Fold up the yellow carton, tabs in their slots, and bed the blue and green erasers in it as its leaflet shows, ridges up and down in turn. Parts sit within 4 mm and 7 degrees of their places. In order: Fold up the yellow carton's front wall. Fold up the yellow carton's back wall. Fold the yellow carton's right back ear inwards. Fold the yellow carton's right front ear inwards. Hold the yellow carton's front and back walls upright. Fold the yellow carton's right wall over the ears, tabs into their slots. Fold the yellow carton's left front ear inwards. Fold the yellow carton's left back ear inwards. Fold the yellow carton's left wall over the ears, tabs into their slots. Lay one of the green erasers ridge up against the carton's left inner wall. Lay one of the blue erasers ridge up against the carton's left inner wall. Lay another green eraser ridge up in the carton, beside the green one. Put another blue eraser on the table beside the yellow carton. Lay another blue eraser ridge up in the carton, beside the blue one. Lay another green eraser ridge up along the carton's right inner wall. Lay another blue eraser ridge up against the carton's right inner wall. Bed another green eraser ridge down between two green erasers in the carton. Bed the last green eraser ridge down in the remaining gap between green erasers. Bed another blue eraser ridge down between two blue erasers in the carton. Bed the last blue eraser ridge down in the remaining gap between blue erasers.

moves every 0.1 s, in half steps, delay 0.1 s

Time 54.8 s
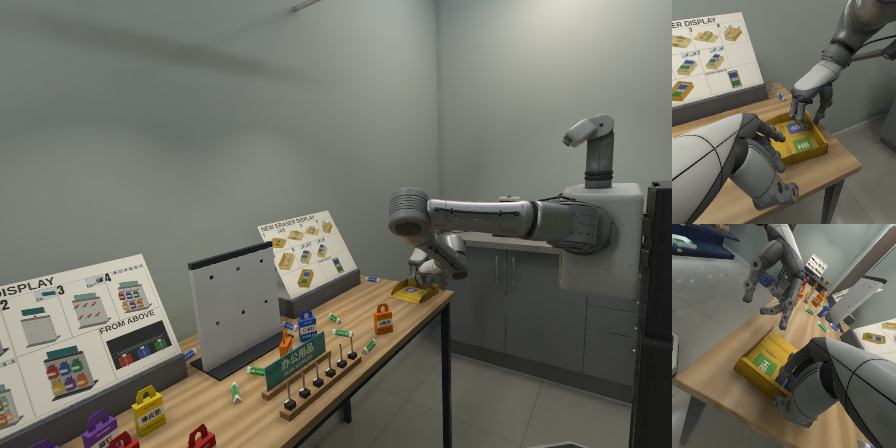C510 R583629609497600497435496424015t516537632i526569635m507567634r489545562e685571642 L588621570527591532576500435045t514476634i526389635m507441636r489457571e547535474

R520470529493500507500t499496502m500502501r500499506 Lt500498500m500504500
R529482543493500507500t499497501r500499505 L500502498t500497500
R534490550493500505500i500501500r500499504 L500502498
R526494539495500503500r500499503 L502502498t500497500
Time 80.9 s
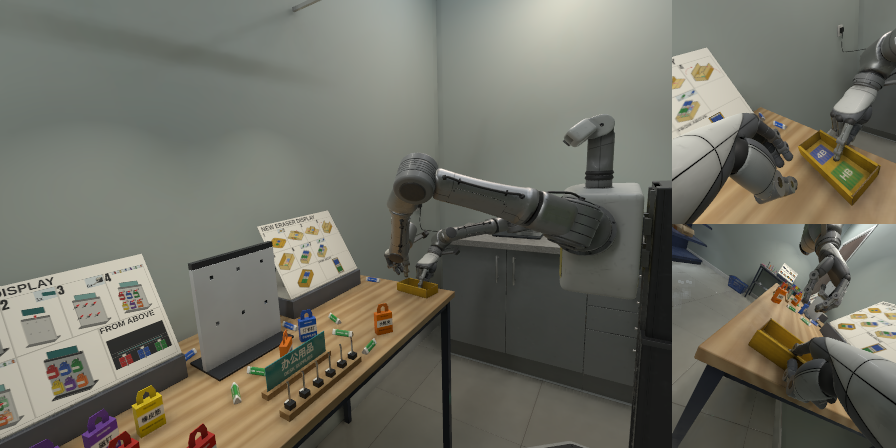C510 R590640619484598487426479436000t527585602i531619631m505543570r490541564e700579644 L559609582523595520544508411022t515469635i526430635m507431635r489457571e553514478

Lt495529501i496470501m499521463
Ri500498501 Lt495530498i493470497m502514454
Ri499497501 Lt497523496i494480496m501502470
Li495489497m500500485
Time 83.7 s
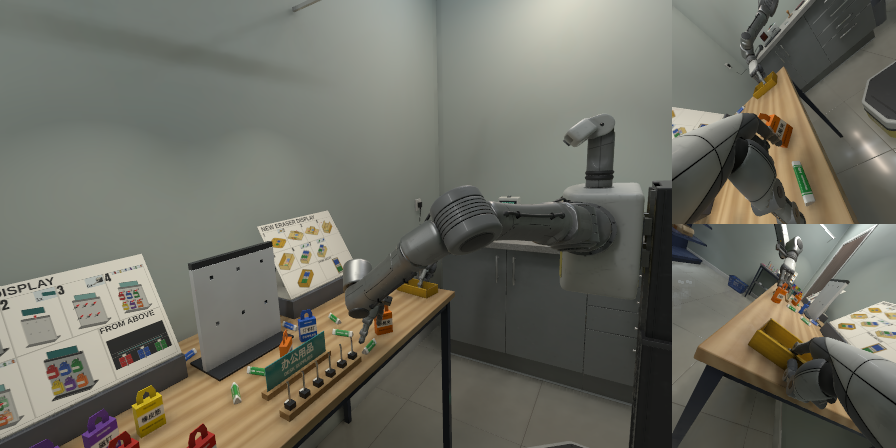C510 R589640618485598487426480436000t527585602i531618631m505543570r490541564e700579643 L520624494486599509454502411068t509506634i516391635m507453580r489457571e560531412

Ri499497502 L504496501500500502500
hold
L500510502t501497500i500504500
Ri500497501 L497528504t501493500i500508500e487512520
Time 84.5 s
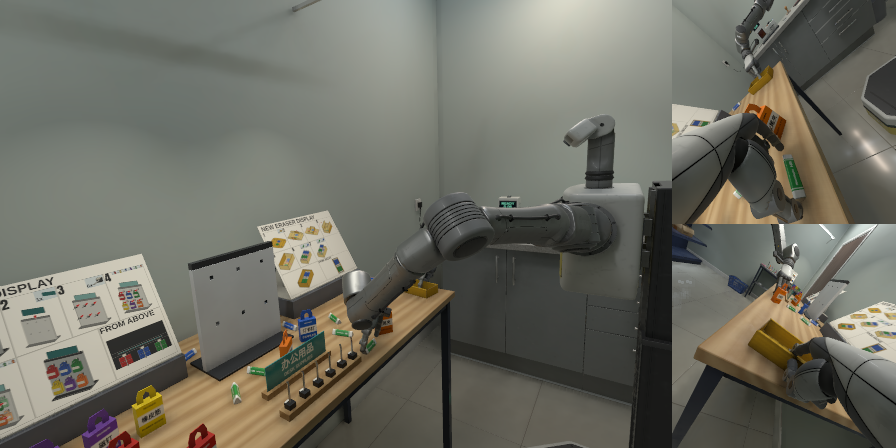C510 R590640618484598487426479436000t527585602i531619632m505543570r490541564e700579644 L518633495486599509454501411047t511493634i517406635m507453580r489457571e558535416

L500516502t501495500i500505500
Lt500499500i500502500
Ri500498501 L502502500t500495500i500506500m500500498r500500499
Lt500490500i500510500m500500496r500500497
Lt500488500i501511500
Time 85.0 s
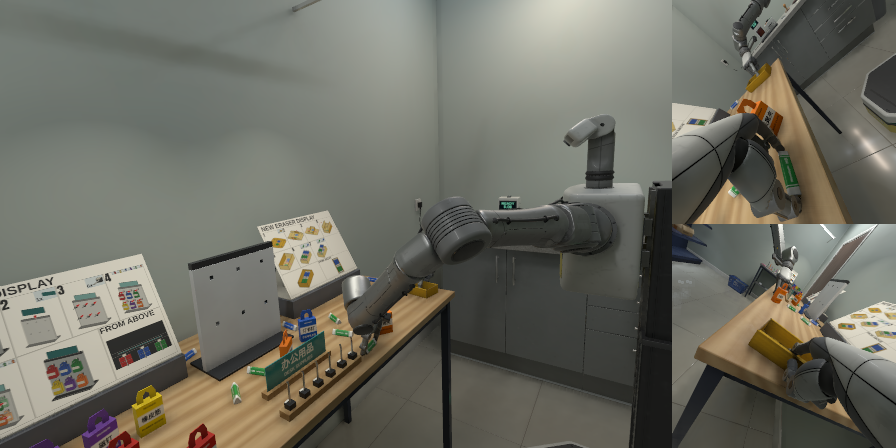C510 R590640619484598487426480436000t527585602i531619631m505543570r490541564e700579643 L518635495485598509454501411044t512491634i516409635m507453579r489456571e557536416

Lt500488499i501512499m500500497r500500497
Lt500488499m500500497r500500497
Lt500489499m500500497r500500497
Lt500489500m500500497r500500497
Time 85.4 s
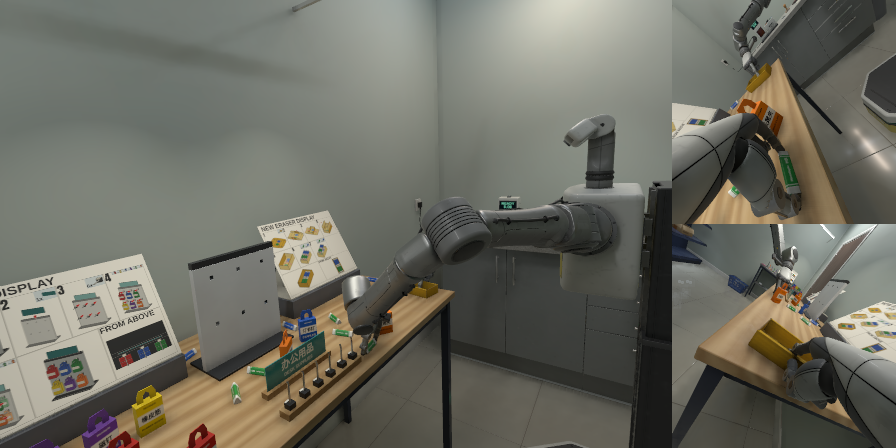C510 R590640619484598487426480436000t527585602i531619631m505543570r490541564e700579644 L518635495485598509454501411041t512489634i516411635m507453574r489456566e557536416

Ri499497501 Lt500489500m500500497r500499497
L504482501t499489500m500500497r500499497
L506450501t499489499m500500497r500499497
L509412508500498500500t499489499m500500497r500499498
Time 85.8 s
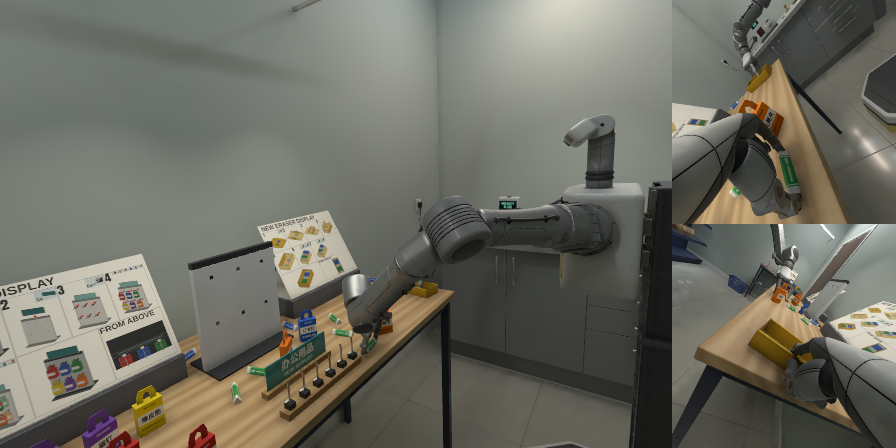C510 R589640618485598487426480436000t527585602i531618631m505543570r490541564e700579644 L518631495485598509454501411041t512489634i516411635m507453570r489455562e558534415

L512380514500494500500t499489499m500499498
L510378536506488499500t499489499m500499498r500498499
L507396568514482498500t499489499
L502434600524474500500t499489500
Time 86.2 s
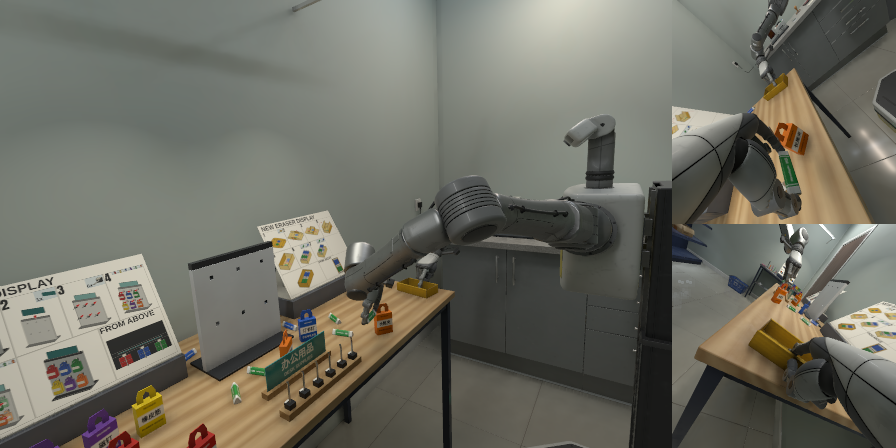C510 R590640618484598487426480436000t527585602i530619631m505543570r490541564e700579643 L520608502484598512462505408042t512489634i516411635m507452568r489453560e562525412

Ri500497500 L496474625534468501500t499489500
L501502634535464499500t499489500
Ri500497501 L515510636527460498500t499489499
Ri500496501 L532504639513454494500t499489499
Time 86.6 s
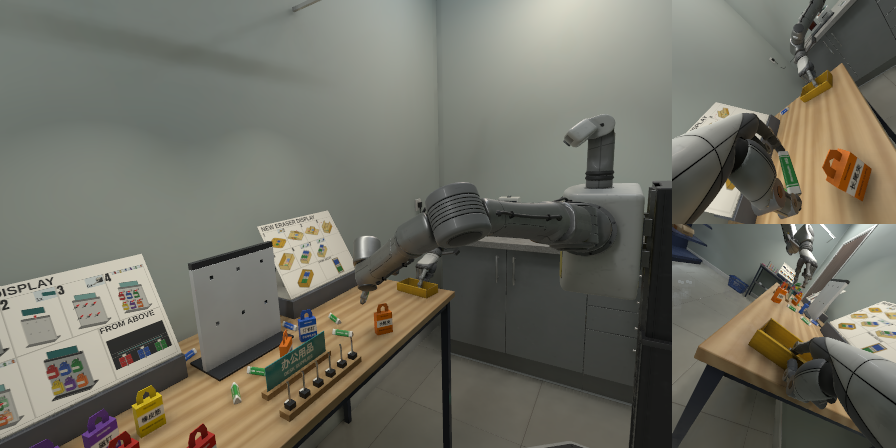C510 R589640618485598487426480436000t527585602i531619630m505543570r490541564e700579644 L519606530480594527485524404042t512489634i516411635m507452567r489453560e557530420

Ri500496502 L550494640502452490500t499489499
Ri500496502 L565488638492452487500t499489499e475422656
L576486632484452485500t499489499
Ri499496502 L584488619480452487500t498489499e514404689
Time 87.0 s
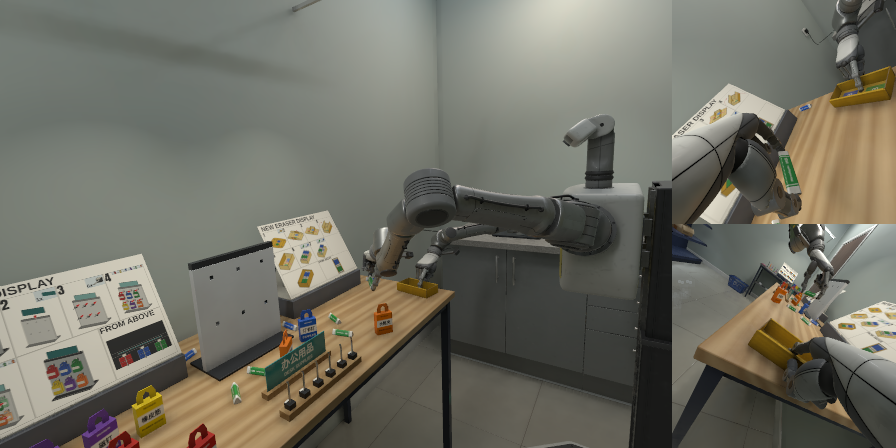C510 R590640619485598487426480436000t527585602i532619631m505543570r490541564e700579644 L530605558483597517520520404042t512489634i516411635m507452567r489453560e551517449

Ri499497502 L589486612480454489500t498489499e524432676
L599492601481456493500t498489499e527468658
L611496591482460497500t498489499i501511500e538478654
L618500584484464501500t498489499e555478659
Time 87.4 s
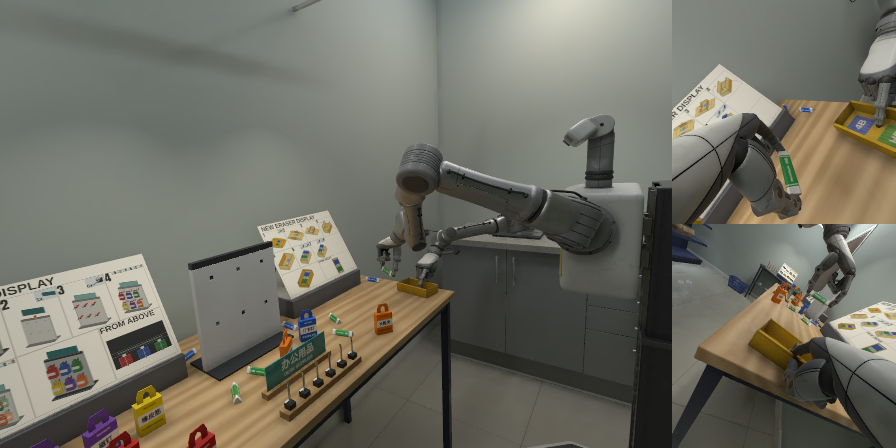C510 R590640619484598487426480436000t527585602i531619631m505543570r490541564e700579644 L550603579488599500550506413042t512489634i516411635m507452567r489453560e556507481

L623504581487468504500t498489499e572478659
L608526570489472504500t498489499e570502645
Ri500497501 L584560558493476505500t498489499e555538626
Ri500497501 L552588541495484503500t498489499e535566599
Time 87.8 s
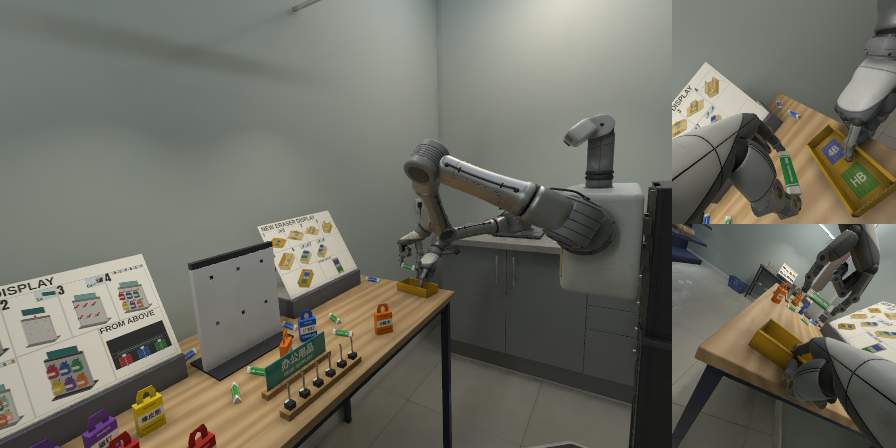C510 R590640619484598487426479436000t527585602i531620631m505543570r490541564e700579644 L571609594487599490566501425042t512489634i517411636m507452567r489453560e569507510

L528598527500490502500t498489499e517580572
Ri499496501 L512576514500494500500t498489499
Ri499495501 L506538503t498489499
L502508498502500500500t498489499
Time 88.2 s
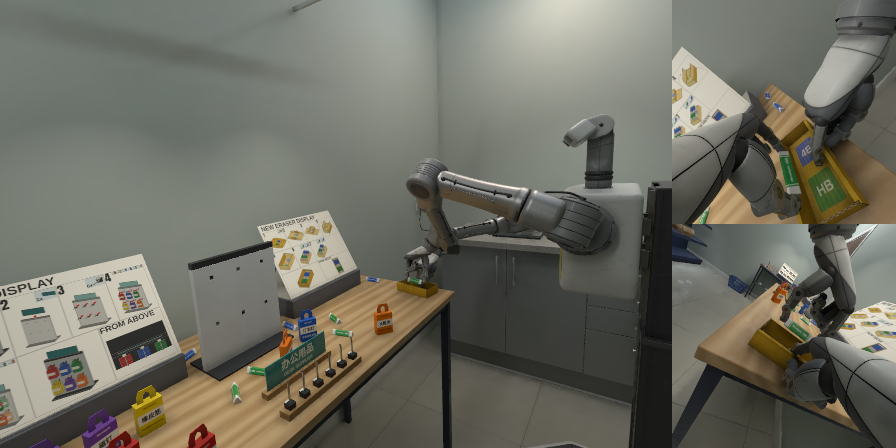C510 R590640619485598487426480436000t527585602i531619630m505543570r490541564e700579644 L574624598487598488570500429042t512489634i517411636m507452567r489453560e571518520

Lt498489499
Ri499495502 Lt498489499
Ri499494502 L498512498t498489499
L498534498t498489499
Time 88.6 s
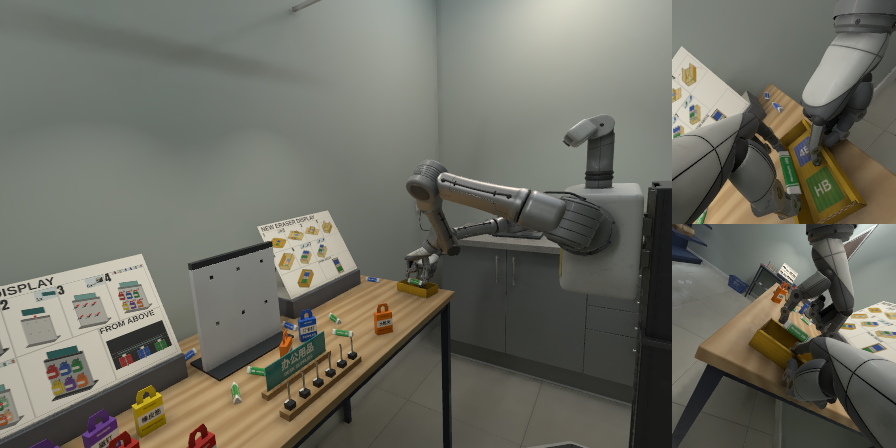C510 R590640619485598487426480436000t527585602i531619630m505543570r490541564e700579644 L575625598487598488570501429042t512489634i517411636m507452567r489453560e570519520

L498544498t498489499
Ri500493503 L498540498t498489499
L500528498t498489499e502522511
L500518498t498489499e503516509
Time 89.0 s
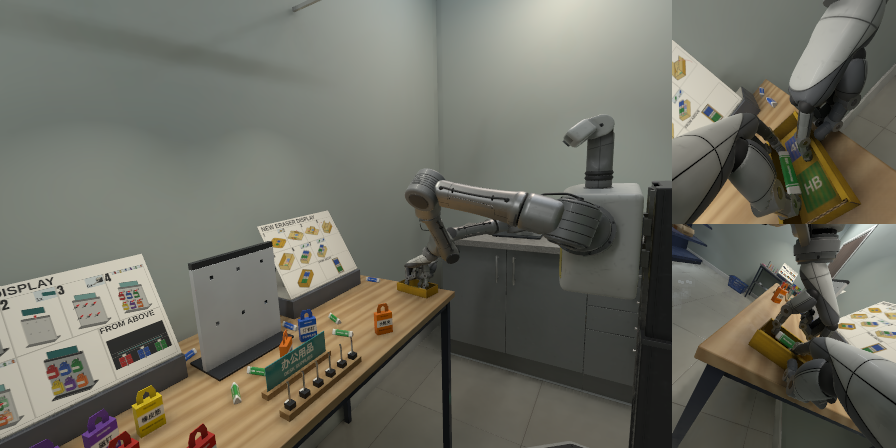C510 R590640619484598487426479436000t527585602i531619631m505543570r490541564e700579644 L574633598487598488570501429042t512489634i517411636m507452567r489453560e570526522

Ri499494502 L500510498t498489499
Lt498489499
Lt498489499
Lt498489499
Lt498489499
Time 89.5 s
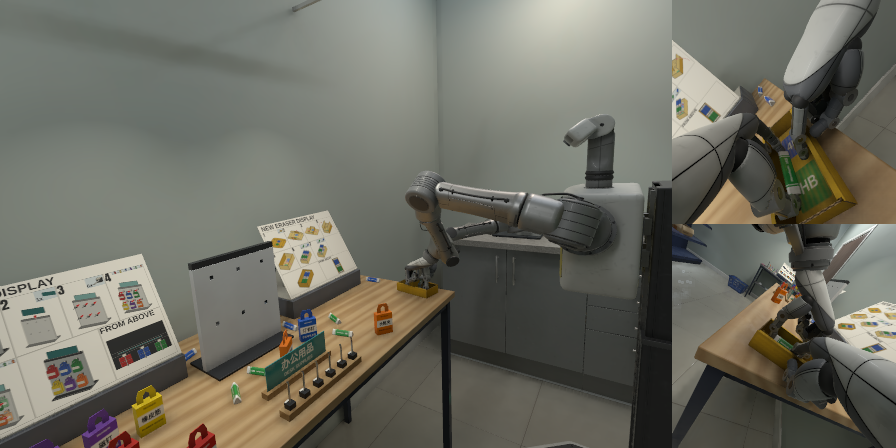C510 R590640619484598487426479436000t527585602i531619631m505543570r490541564e700579644 L574634598487598489570502429042t512490634i517411636m507452567r489453560e570527522

Lt499494500i501505500
Lt500499500i501500500
Lt500501500i500499500
L500500498i500499500
Ri500494503 Lt500501500i500499500
Li500498500
Lt499504500i500494500m500500501
Ri499495502 Lt499504500i500492500m500501506r500502505
Ri499496502 Li500492500m500502508
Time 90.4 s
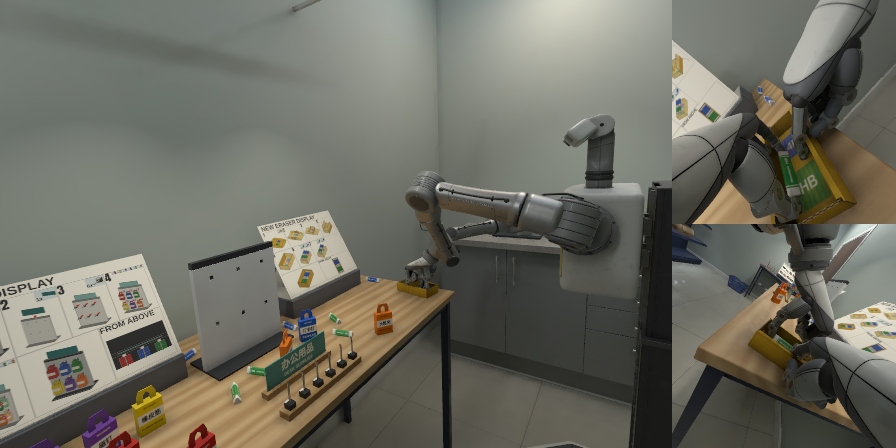C510 R590639619484598487426479436000t527585602i531619632m505543570r490541564e700579644 L574634598487598489570501429049t511494634i516406636m507452568r489453561e570527522

Ri499496501 Lt500500501m500502508r500501506
L498496498495500495500t500499500m500500506r500501506
Ri500496501 L498490498484500487500m500499504
Ri500495502 L496486501477500480500t500498500i500502500m500499503r500501503
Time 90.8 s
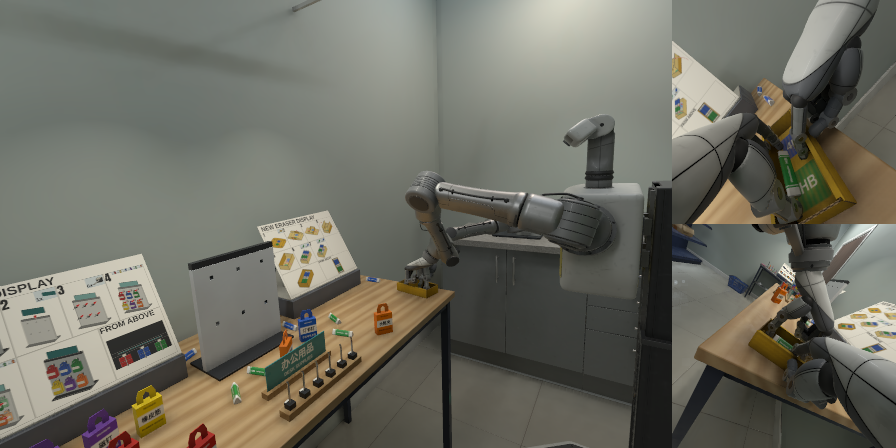C510 R590640619484598487426480436000t527585602i531619631m505543570r490541564e700579644 L574634598489598486570498429052t511495634i516400635m507453578r489456569e570526523

L495486503473500477500t500493500i500509500m500500499r500500499
Ri499494502 L495488503473500477500t500488500i500514501m500500496r500500497
L498490500475500478500t500489500i501514501
L505492495481500483500t499506500i500496500m500500503r500501503e514502514
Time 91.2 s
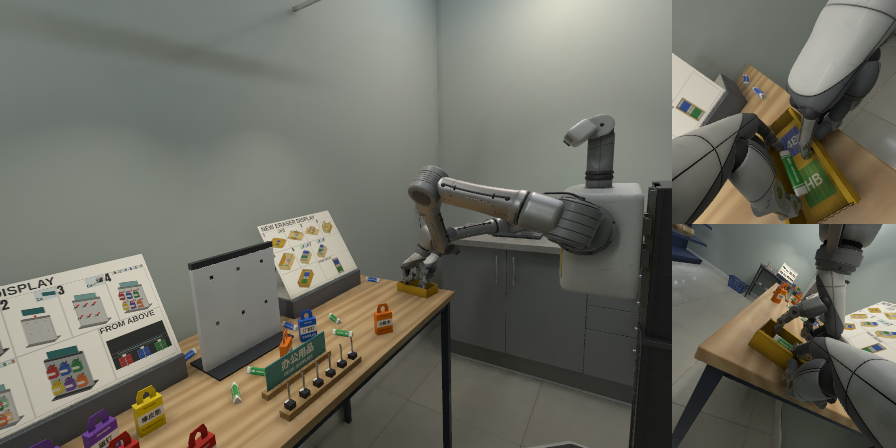C510 R590640619484598487426479436000t527585602i531619631m505543570r490541564e700579644 L574631598505595468568474431039t513486634i516409636m507453576r489456568e573523525

L510494485489500490500i500491499
L515496482i500490499
L516500478i501494499
L516502478i501497500
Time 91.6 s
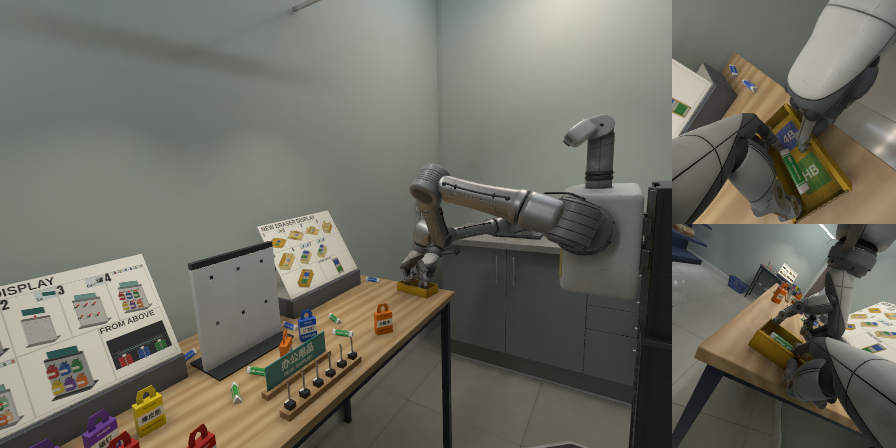C510 R590640619484598487426479436000t527585602i531619631m505543570r490541564e700579644 L576630596510592462566465433051t511494634i515401635m507453580r489457571e574521525

L516502478i501501501
L511496484502500502500
L503484494505500505500i501505501
L496458501513500510500
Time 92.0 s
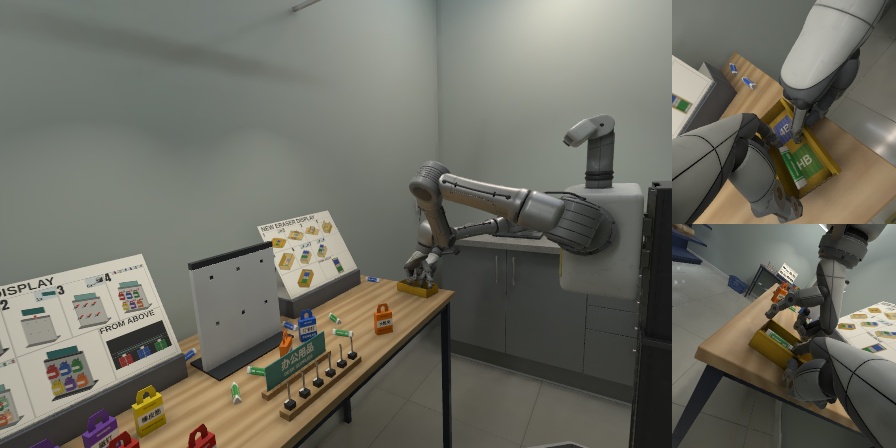C510 R590640619484598487426479436000t527585602i531619631m505543570r490541564e700579644 L579630593509593463566467433052t511494634i516400635m507453580r489457572e574519524

Ri500494502 L496430499521500518500i500502500e503446478
L501430496521500518500
L503460496513500510500
hold
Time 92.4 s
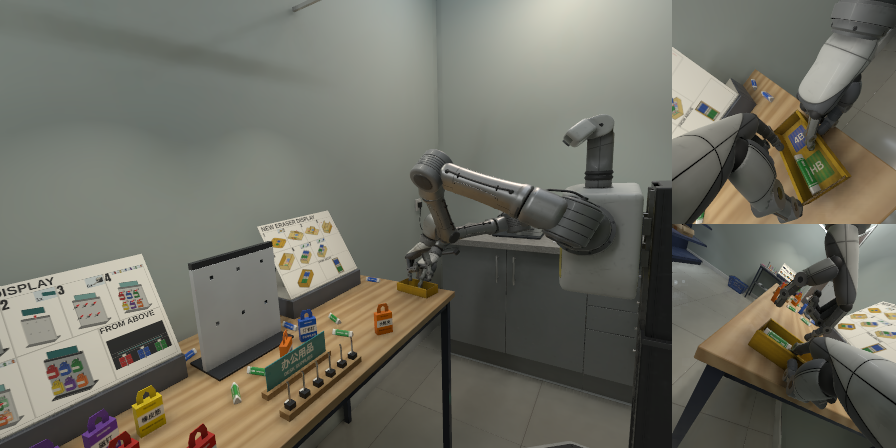C510 R590640618484598487426479436000t527585602i531619631m505543570r490541564e700579644 L578618594499597476569483430050t511494634i516403636m507453580r489457572e574509519

hold
hold
hold
Ri499494502
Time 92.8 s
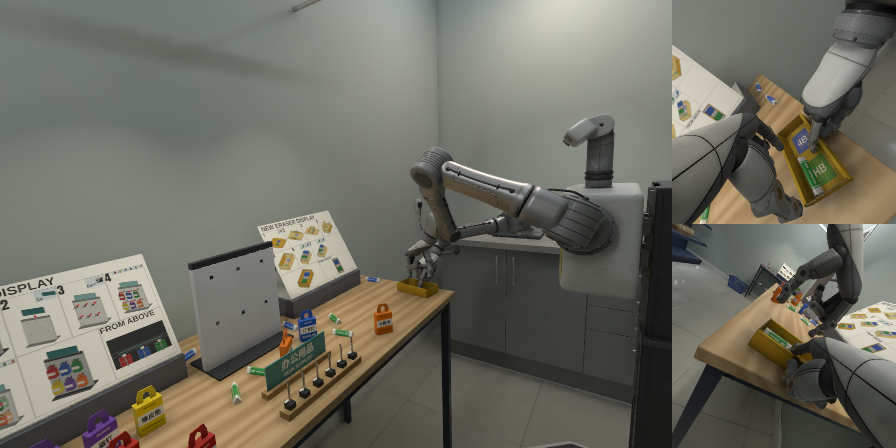C510 R590640619484598487426479436000t527585602i531619631m505543570r490541564e700579644 L578618594498597476569484430050t511494634i516403636m507453580r489457572e574509519

L499498496
hold
L499498496
hold
Ri499494502
L499492496t500503500i500498500
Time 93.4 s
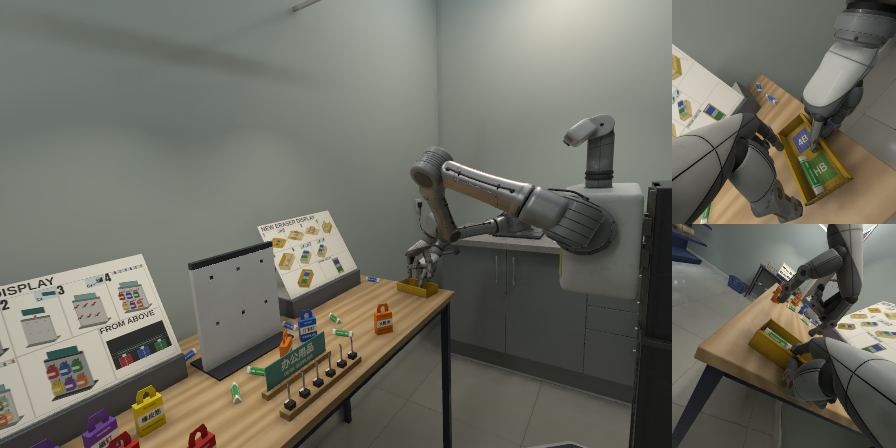C510 R590640619484598487426479436000t527585602i531619631m505543570r490541564e700579644 L578618594498597476569484430050t511494634i516403636m507453580r489457572e574509519

L487462492t499507500i500494500
L468432487501496496500t499509500i500491500
L428442482502486478500t499509500i500491500
L390476480503476456500e440524432
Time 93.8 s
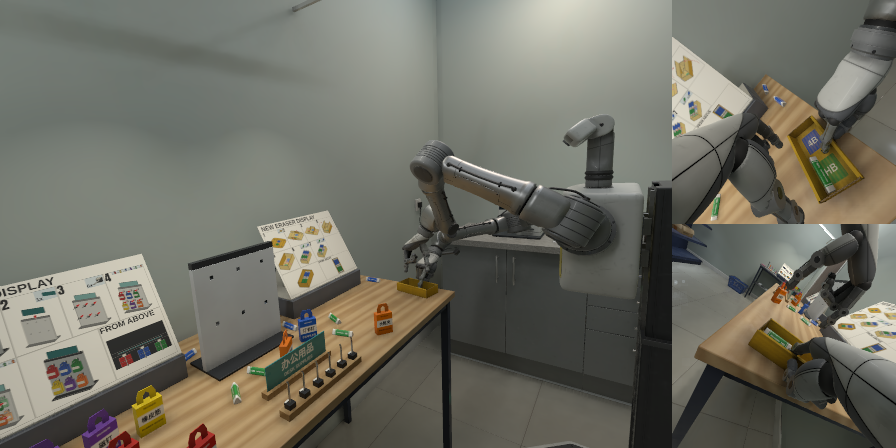C510 R590640619484598487426479436000t527585602i531619631m505543570r490541564e700579644 L571608592505597476571480432065t510504634i516393636m507453580r489457572e571504511

L366518478505470442500e427568436
L361540480508470438500
L362544474507478446500
L362532466505488458500
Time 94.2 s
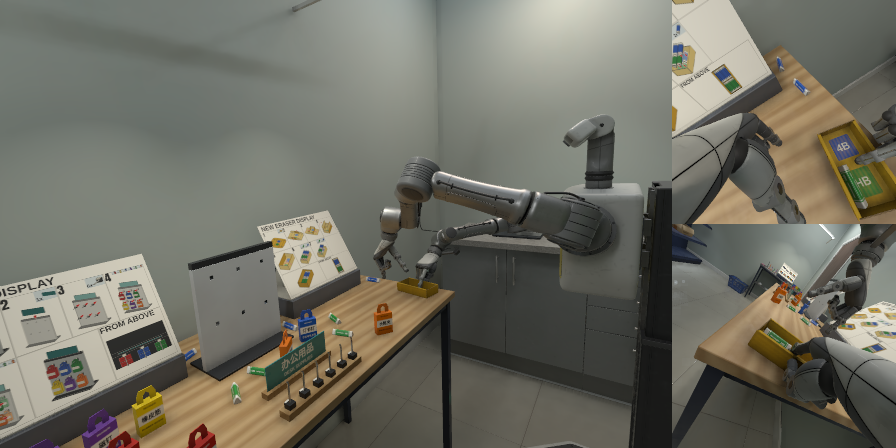C510 R590640619484598487426479436000t527585602i531618631m505543570r490541564e700579644 L545614588547587485569453445068t509506634i516391635m507453580r489457572e557522499

L368506452503506478500
Ri499495502 L375484443504522499500e485552492
L387462437503538521500e492512485
L399448433502550537500e490486472
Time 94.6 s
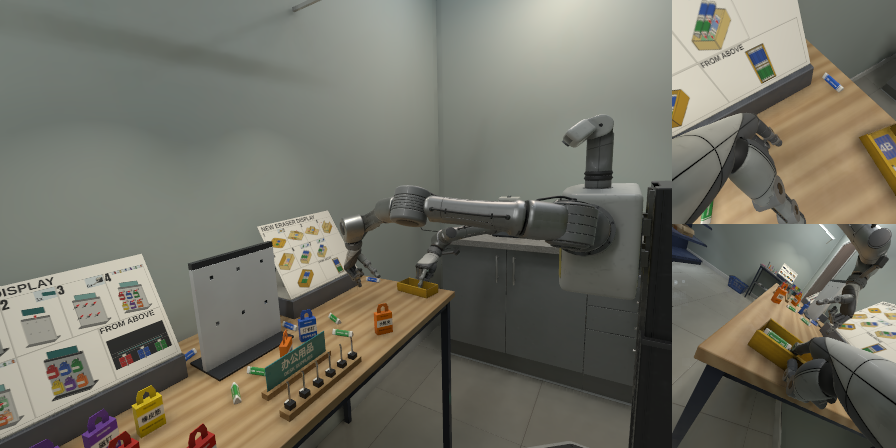C510 R590640619484598487426479436000t527585602i531618631m505543570r490541564e700579644 L519612576549585481559451435068t509506634i516391635m507453580r489457572e552533494

L408442430503552547500e488470451
L408442428502548549500e489466442
L402450428502536549500e490472438
Ri499496502 L392462426505522547500e490482438
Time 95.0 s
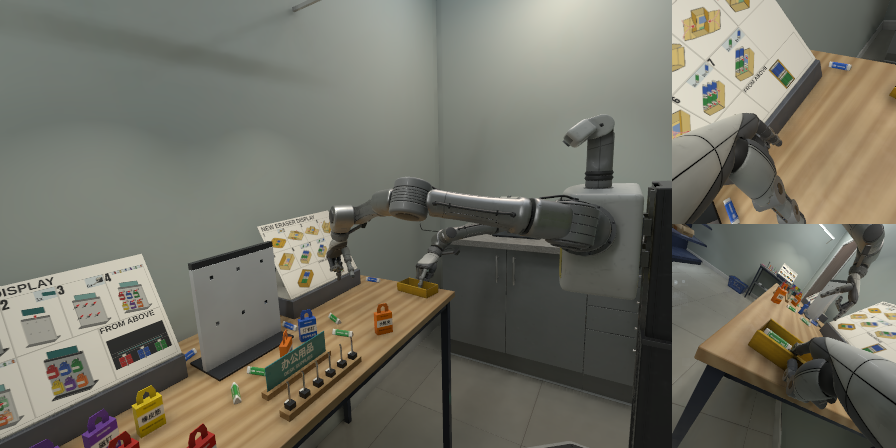C510 R590640618484598486426479436000t527585602i531618631m505543570r490541564e700579644 L498601561511595472547470417068t509506634i516391635m507453580r489457572e550526481

L386482429507498544500e490498448
L381498432510476538500e491512466
Ri499496501 L382520438513460532500e492528487
Ri499497501 L385538445514454527500e493546505
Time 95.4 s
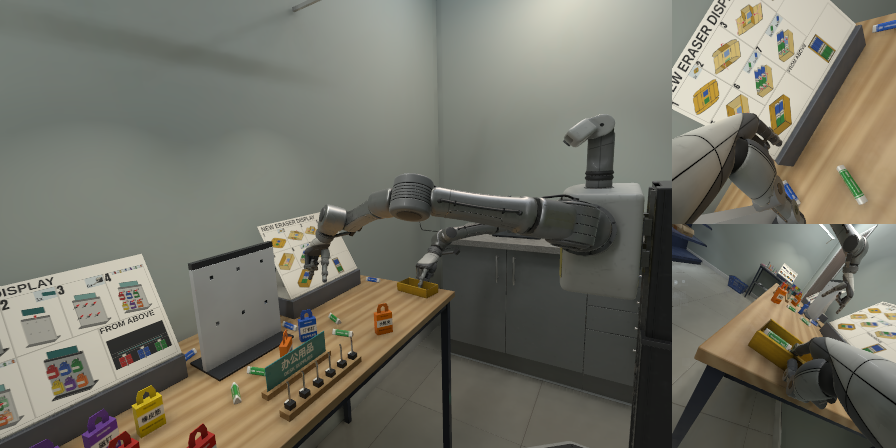C510 R590639618484598487426479436000t527585602i531618632m505543570r490541564e700579644 L472600547487596476563489423068t509506634i516391635m507453580r489457572e548526472

L406568456513460520500e491566521
L432590471510474514500e493578529
Ri500496501 L458602481505488509500
L476596488
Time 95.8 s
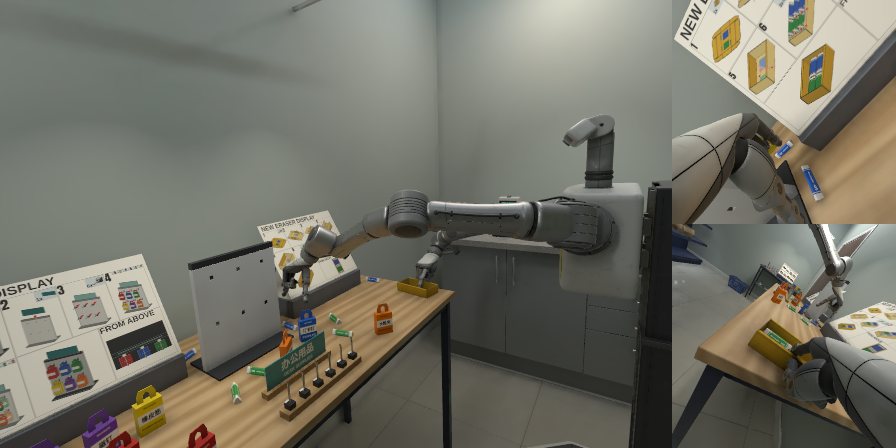C510 R590640618484598487426479436000t527585602i531618631m505543570r490541564e700579644 L457616540483596479577500436068t509506634i516391635m507453580r489457572e547540475

L488560496
Ri499497501 L500522500502498502500
Ri499497501
L504498499
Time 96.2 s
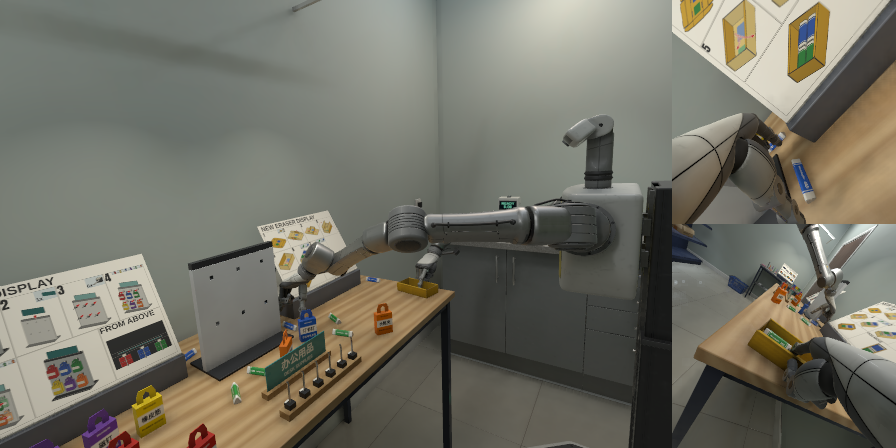C510 R590640618484598487426479436000t527585602i531618631m505543570r490541564e700579644 L455624539482596479578501437068t509506634i516391635m507453580r489457572e547546477

hold
hold
hold
hold
L506498501
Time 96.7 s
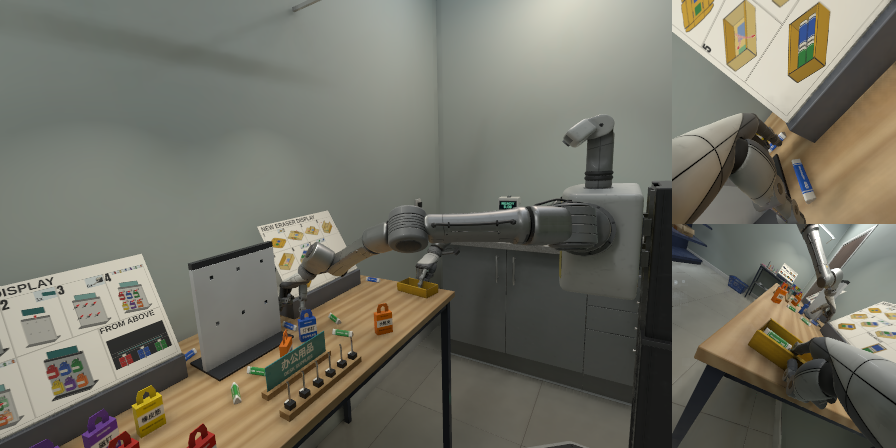C510 R590640618484598487426479436000t527585602i531618631m505543570r490541564e700579644 L455624539482596479578501437068t509506634i516391635m507453580r489457572e547546477

L508498501
L506498501
Ri500497502
hold
hold
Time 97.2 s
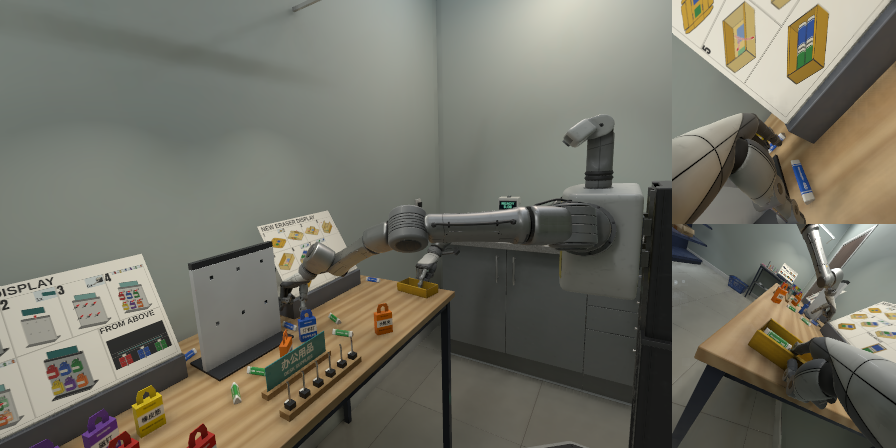C510 R590640619484598487426479436000t527585602i531619631m505543570r490541564e700579644 L455624540482596479578501437068t509506634i516391635m507453580r489457572e547546477

L501518494t500499500i500502500
Ri499498501 L495536491500498500500t501495500i500506500
L494544489t501492500i500509500
L495536491t502491500i500510500
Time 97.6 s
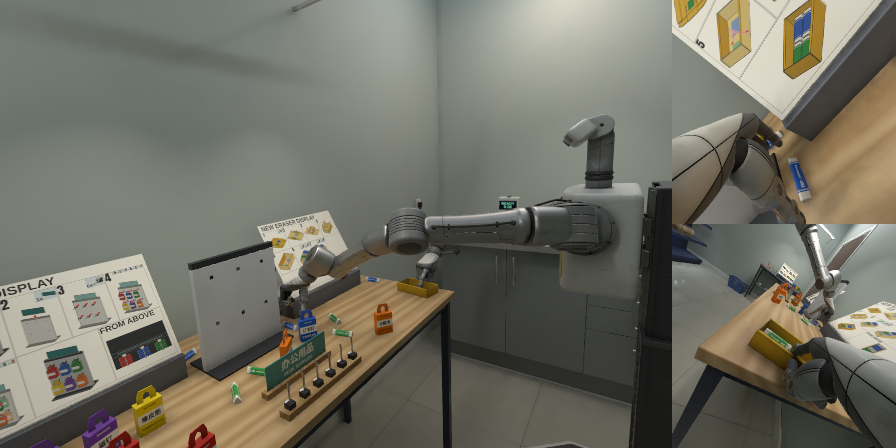C510 R590640618484598487426479436000t527585602i531619631m505543570r490541564e700579644 L454629539482596479578501438062t510503634i517396636m507453580r489457572e547551479

L497528491t502491500i500510500
Ri500499500 L499522494t502491500i500510500
Lt502491500i500504500
Ri500498500 L503502496t501493500i499504500
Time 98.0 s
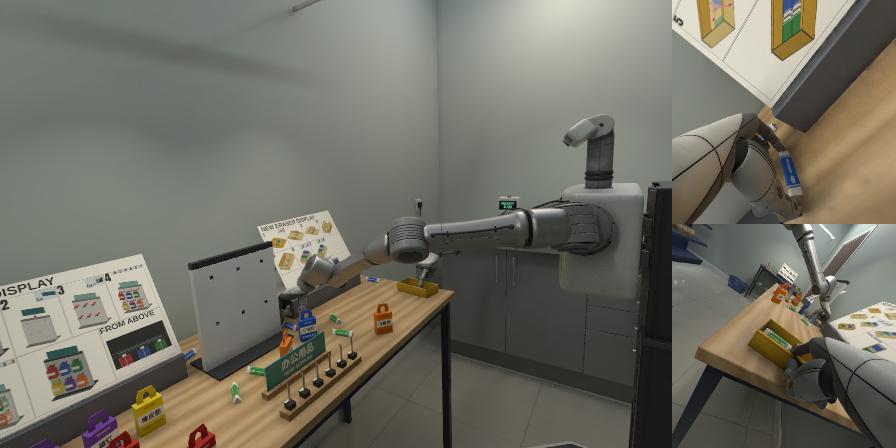C510 R590640619484598487426479436000t527585602i531619631m505543570r490541564e700579644 L453635538482596479578501438045t512492634i516409636m507453580r489457572e547555480

Lt500499500i500503500r500500499
Lt500496500i501509500m500500497r500499497
Ri500497501 Lt499492499i501513499r500500497
Lt500491499i501512499m500500496r500500497
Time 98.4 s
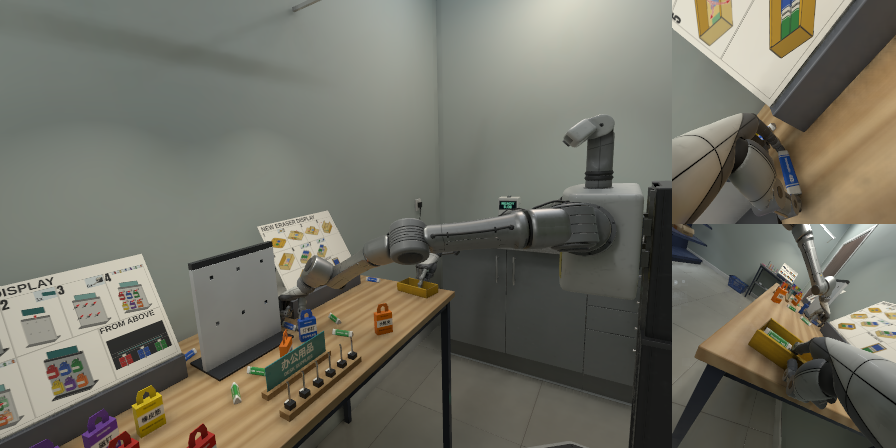C510 R590640619485598487426480436000t527585602i531619630m505543570r490541564e700579644 L453635538482596479578501438043t512490634i516410636m507453578r489456569e547555480

Ri499497502 Lt500489499i501512499m500500497r500500497
Ri499496502 Lt500488499i501512499m500500497r500500497
Ri499497502 Lt500488499m500500497r500500497
L504494499t500488499m500500497r500499497
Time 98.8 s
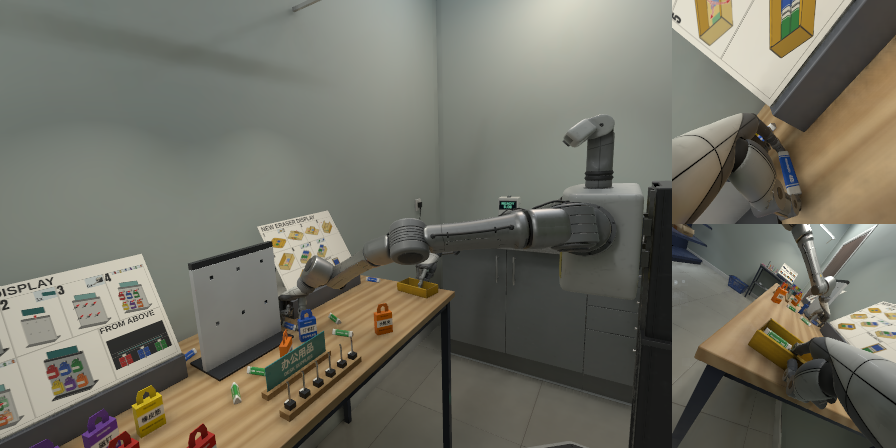C510 R590640619484598487426479436000t527585602i531619631m505543570r490541564e700579644 L453635538482596479578502438041t512490634i516411635m507453574r489456565e547555480

L508466501t500489500i501513499m500500497r500499497e500478502
L514430504t499489500m500500497r500499497e495446491
Ri500498500 L521392507t499489499i501512499m500500497e497422479
L534374514t500488499m500499497r500499498e500412478
